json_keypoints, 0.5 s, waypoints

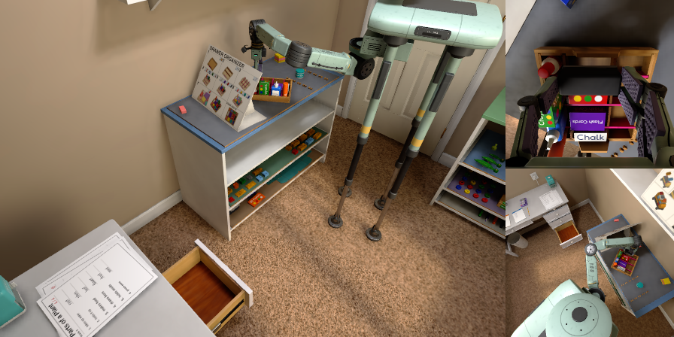R 745 42 875, 0 0 -100, 28 -96 0, 75. Base. Camera 76 1526 1695, 30 -66 -69, -90 -43 1
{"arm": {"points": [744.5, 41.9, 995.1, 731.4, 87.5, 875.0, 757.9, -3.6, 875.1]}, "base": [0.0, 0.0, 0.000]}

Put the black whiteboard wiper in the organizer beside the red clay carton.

{"arm": {"points": [744.7, 42.0, 970.7, 732.5, 83.3, 850.7, 757.4, 0.5, 850.8]}, "base": [0.4, 0.4, 0.000]}
